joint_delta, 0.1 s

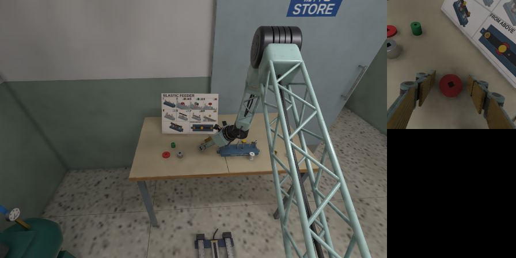R joints 7 62 104 108 36 21, 929 77 832, 45 51 -73, 75 -66 0, 74. Torso joints 229. Camera 66 205 1670, 78 -5 -63, -6 -100 0

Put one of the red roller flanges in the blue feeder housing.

R498502500509499493500
